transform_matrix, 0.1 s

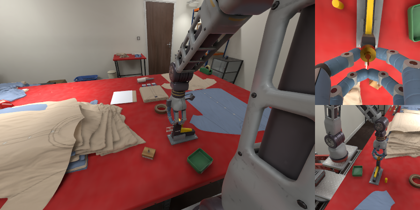R 700 -40 149, 0 0 -100, -100 -9 0, 19, tips 19 -16 146, 18 19 146, -18 5 142, -18 -5 142. Base. Camera 321 165 527, 80 -23 -55, -28 -96 0
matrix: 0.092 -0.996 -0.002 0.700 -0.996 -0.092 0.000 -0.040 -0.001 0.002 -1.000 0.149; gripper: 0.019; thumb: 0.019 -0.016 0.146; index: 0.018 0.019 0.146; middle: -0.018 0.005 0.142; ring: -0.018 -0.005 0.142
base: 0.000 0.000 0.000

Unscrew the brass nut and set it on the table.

matrix: 0.283 -0.959 -0.002 0.696 -0.959 -0.283 0.000 -0.041 -0.001 0.002 -1.000 0.150; gripper: 0.004; thumb: 0.019 0.007 0.134; index: 0.018 -0.017 0.127; middle: -0.018 -0.016 0.129; ring: -0.018 0.016 0.129
